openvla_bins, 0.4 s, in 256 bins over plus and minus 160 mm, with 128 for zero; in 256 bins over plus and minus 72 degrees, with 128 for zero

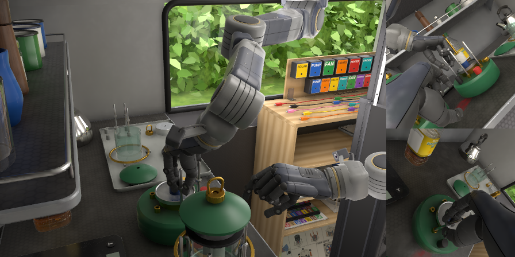R -23 116 682, -1 91 41, -67 -31 67, 7, tips 15 35 124, 25 56 126, 6 56 125, -10 43 56, -22 42 51. L 134 152 693, -64 68 36, 77 62 19, 29, tips 15 -16 124, 15 -77 125, 6 -44 74, -10 -40 66, -21 -39 59. Base. Camera 503, 0 -92 -40

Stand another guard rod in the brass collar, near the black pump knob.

128 105 118 129 128 128 66 128 122 128 128 136 128 128 136 128 128 127 130 128 127 130 128 128 128 128 128 128 76 128 128 128 128 128 128 128 128 128 128 128 128 128 128 128 128 128 128
